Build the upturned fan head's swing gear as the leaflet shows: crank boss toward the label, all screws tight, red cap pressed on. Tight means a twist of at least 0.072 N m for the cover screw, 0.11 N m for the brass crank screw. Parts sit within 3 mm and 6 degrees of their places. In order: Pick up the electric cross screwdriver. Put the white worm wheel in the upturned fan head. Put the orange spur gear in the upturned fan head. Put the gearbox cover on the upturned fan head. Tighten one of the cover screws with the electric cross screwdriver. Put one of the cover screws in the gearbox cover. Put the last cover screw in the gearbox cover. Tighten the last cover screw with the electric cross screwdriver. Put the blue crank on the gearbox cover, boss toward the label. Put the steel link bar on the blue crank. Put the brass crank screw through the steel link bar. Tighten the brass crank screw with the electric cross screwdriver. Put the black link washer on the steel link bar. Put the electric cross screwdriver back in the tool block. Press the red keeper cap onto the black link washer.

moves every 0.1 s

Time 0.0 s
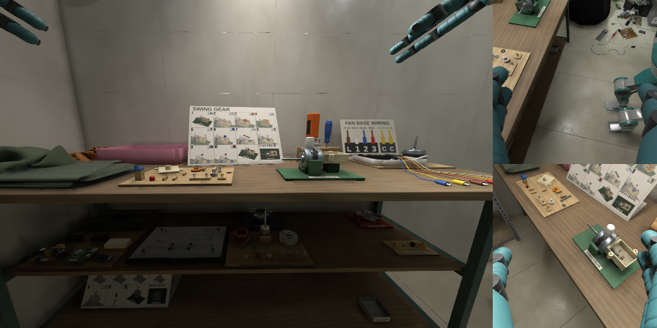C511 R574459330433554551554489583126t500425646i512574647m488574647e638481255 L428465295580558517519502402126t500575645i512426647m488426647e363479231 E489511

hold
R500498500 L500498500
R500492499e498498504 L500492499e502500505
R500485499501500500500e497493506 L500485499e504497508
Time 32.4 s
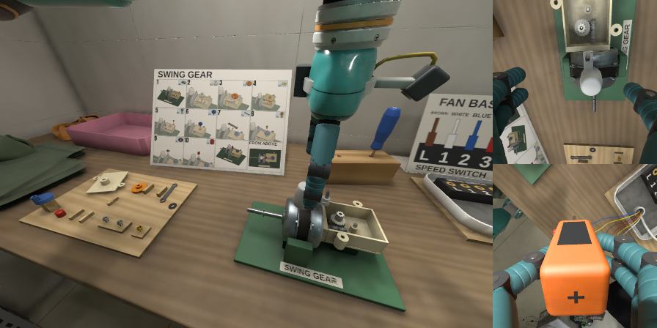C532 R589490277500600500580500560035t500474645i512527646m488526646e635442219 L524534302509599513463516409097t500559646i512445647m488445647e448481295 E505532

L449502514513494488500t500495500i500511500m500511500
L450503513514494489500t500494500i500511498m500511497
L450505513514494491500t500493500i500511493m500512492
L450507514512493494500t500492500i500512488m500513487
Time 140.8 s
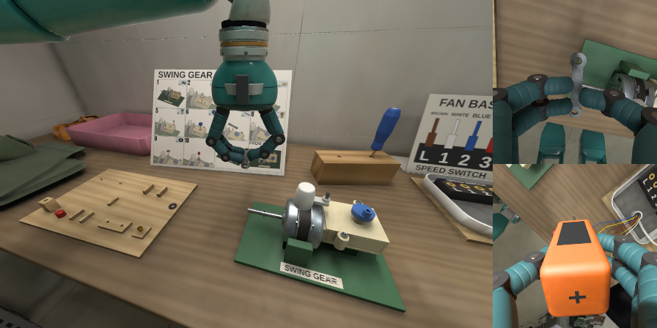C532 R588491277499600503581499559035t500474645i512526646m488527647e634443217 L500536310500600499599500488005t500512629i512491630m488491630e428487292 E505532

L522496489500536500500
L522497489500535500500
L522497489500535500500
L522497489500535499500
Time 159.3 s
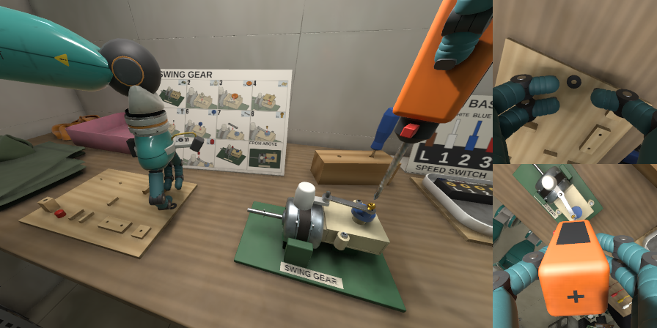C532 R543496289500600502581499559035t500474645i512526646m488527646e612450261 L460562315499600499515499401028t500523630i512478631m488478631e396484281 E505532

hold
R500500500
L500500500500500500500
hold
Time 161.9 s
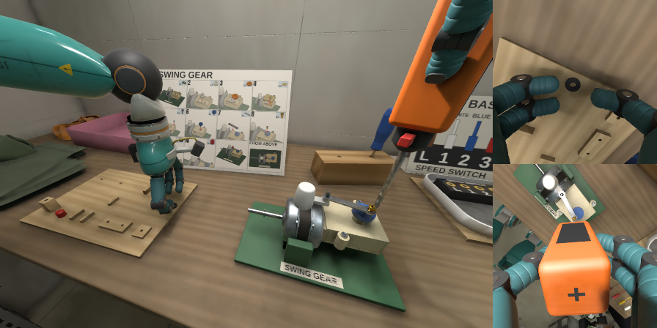C532 R542498289499600502581500559035t500474645i512526646m488526646e612452262 L460564314499600499516499401028t500523630i512478631m488478631e397485281 E505532

hold
hold
hold
R501505500
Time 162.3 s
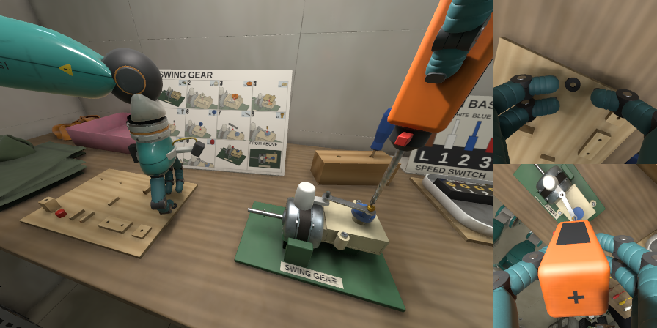C532 R542498289499600502581500559035t500474645i512526646m488526646e612452262 L460564314499600499516499401028t500523630i512478631m488478631e397485281 E505532

hold
hold
hold
hold
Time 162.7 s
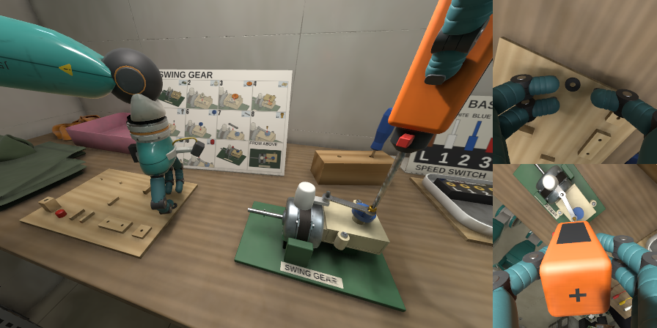C532 R542499289499600502581500559035t500474645i512526646m488526646e612452262 L460564314499600499516499401028t500523630i512478631m488478631e397485281 E505532

hold
hold
hold
Rm500476492
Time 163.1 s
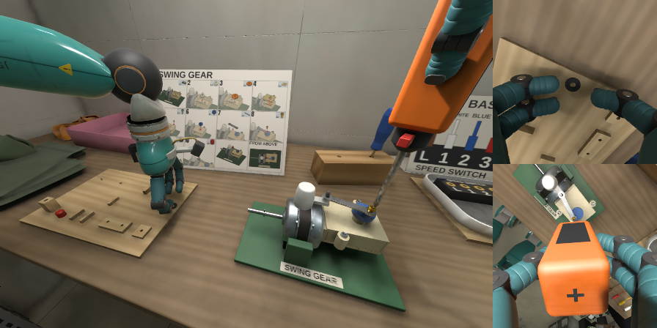C532 R543499289499600502581500559035t500474645i512526646m488526646e612452262 L460564314499600499516499401028t500523630i512478631m488478631e397485281 E505532

R500504500
hold
R501504500
R501505500
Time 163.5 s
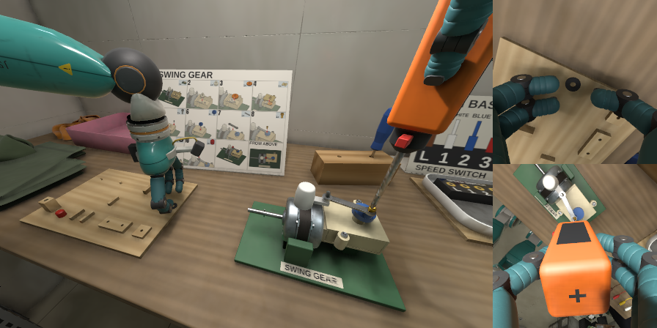C532 R542499289499600502581500559035t500474645i512526646m488527646e612452262 L460563314499600499516500401028t500523630i512478631m488478631e397485281 E505532

hold
hold
hold
R500504500500500500500
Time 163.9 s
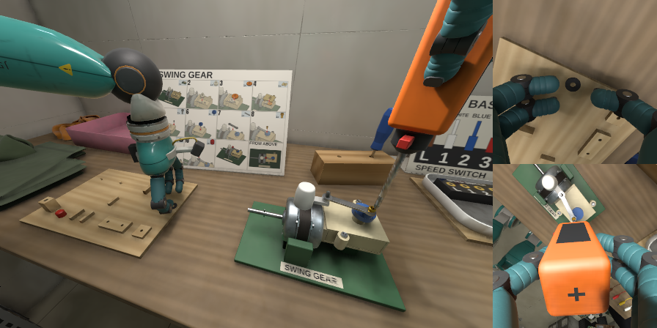C532 R542499289499600502581500559035t500474645i512526646m488526646e612452262 L460564314499600499516499401028t500523630i512478631m488478631e397485281 E505532

R501504500
hold
hold
R501505500
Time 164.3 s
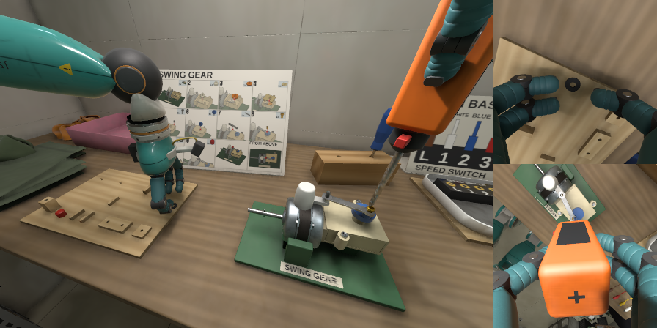C532 R542499289499600502581500559035t500474645i512526646m488527646e612452262 L460563314499600499516500401028t500523630i512478631m488478631e397485281 E505532

L500500501
hold
hold
R500504500
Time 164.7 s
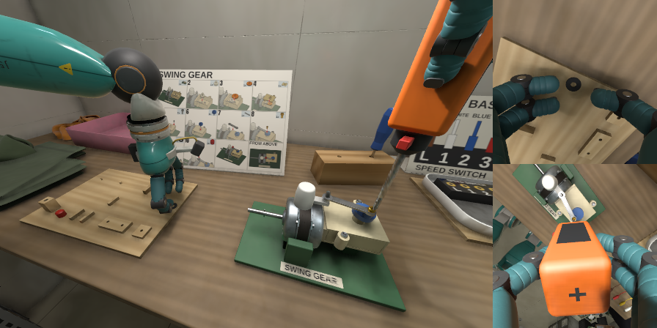C532 R542499289499600502581500559035t500474645i512526646m488527646e612452262 L460563315499600499516499401028t500523630i512478631m488478631e397485281 E505532

hold
R501505500
hold
hold
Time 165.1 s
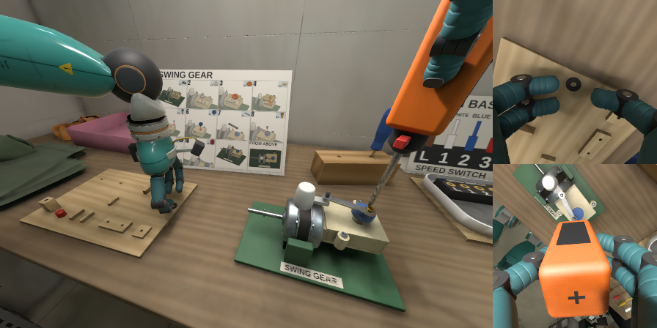C532 R542499289499600502581500559035t500474645i512526646m488527646e612452262 L460563315499600499516500401028t500523630i512478631m488478631e397485281 E505532

hold
hold
hold
hold
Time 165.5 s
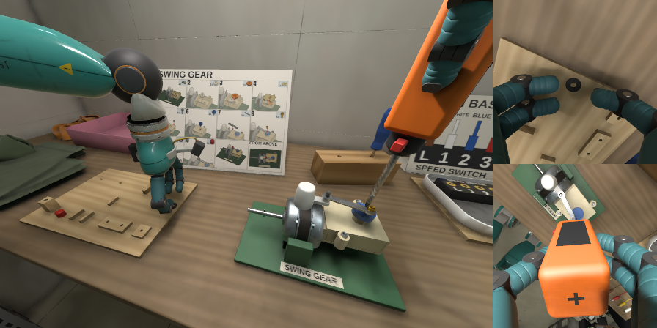C532 R543500289499600502581500559035t500474645i512526646m488527646e612453262 L460564315499600499516499401028t500523630i512478631m488478631e397485281 E505532

R500502500
R500503500
R500504500
R500505500
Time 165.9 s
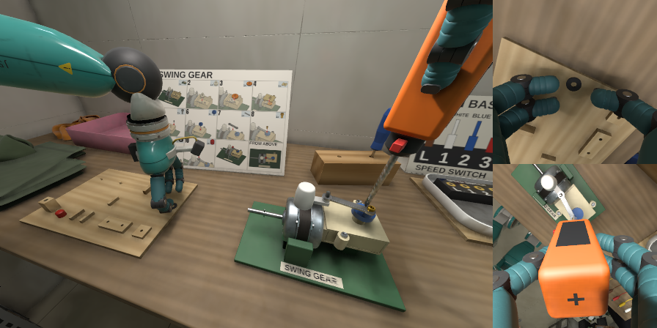C532 R543500289499600502581499559035t500474645i512526646m488527646e612453262 L460563315499600499516500401028t500523630i512478631m488478631e397485281 E505532

hold
hold
hold
hold
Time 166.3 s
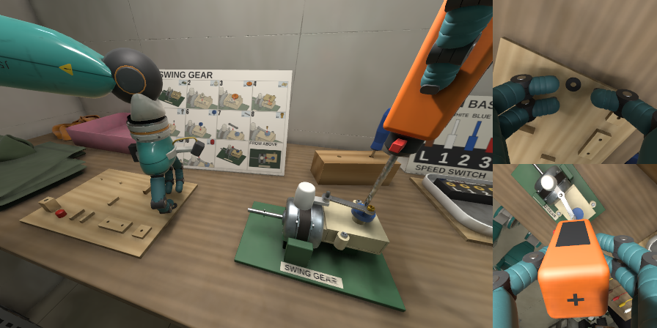C532 R543500289499600502581499559035t500474645i512526646m488527646e612453262 L460564315499600499516499401028t500523630i512478631m488478631e397485281 E505532

hold
hold
R500504500
hold
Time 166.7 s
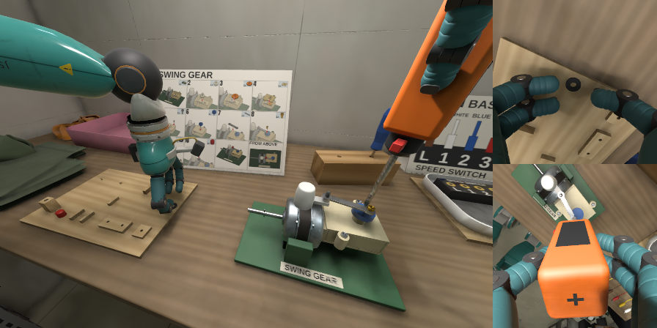C532 R543500289499600502580499559035t500474645i512526646m488527646e612453262 L460564315499600499516499401028t500523630i512478631m488478631e397485281 E505532

hold
hold
hold
hold
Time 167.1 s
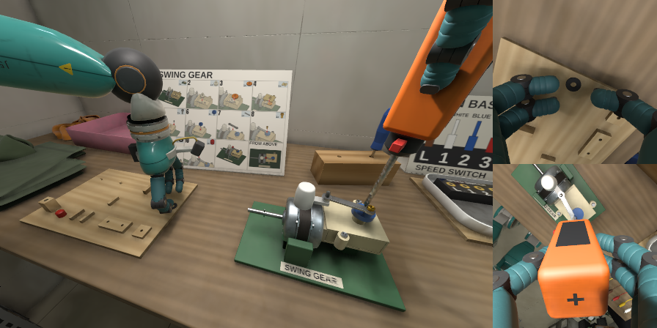C532 R542500289499600502581499559035t500474645i512526646m488527646e612453262 L460563315499600499516499401028t500523630i512478631m488478631e397485281 E505532

hold
hold
R500505500
hold
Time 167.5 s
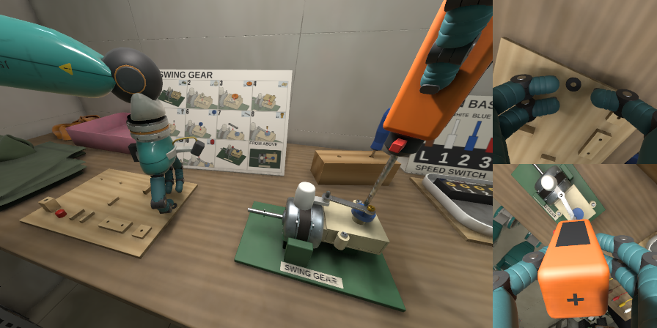C532 R542500289499600502581499559035t500474645i512526646m488527646e612453262 L460563315499600499516500401028t500523630i512478631m488478631e397485281 E505532

hold
hold
hold
hold
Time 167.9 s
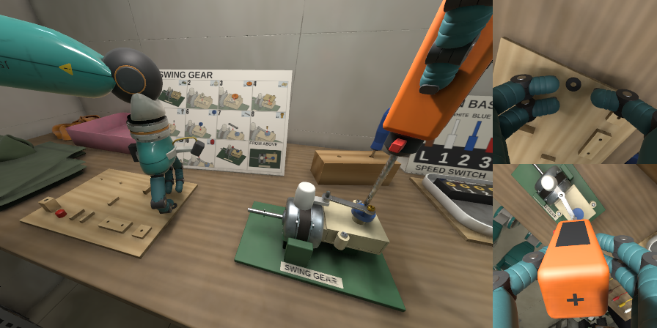C532 R542500289499600502580499559035t500474645i512526646m488527646e612453262 L460563315499600499516499401028t500523630i512478631m488478631e397485281 E505532

hold
hold
hold
R501504500
